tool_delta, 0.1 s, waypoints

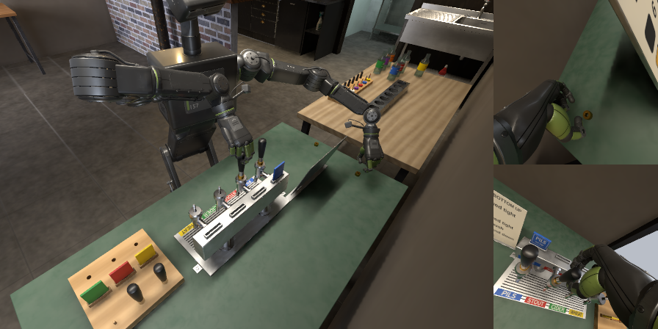R -2 522 593, 0 100 1, 63 1 -77, 24, tips 15 28 124, 24 68 126, 6 67 125, -10 40 66, -21 39 60. L 532 739 781, -1 100 -1, -7 1 100, 19, tips 17 -24 107, 17 -70 108, 6 -44 74, -10 -40 66, -21 -39 60. Base. Camera 1590, 2 69 73, 100 -3 0

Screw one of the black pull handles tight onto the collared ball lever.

R501499500500500512498t500503500i500501500m500502500r500500500l500500500 L500500500500500500501t500499500i501501500m500500500r500500500l500500500 B500500500
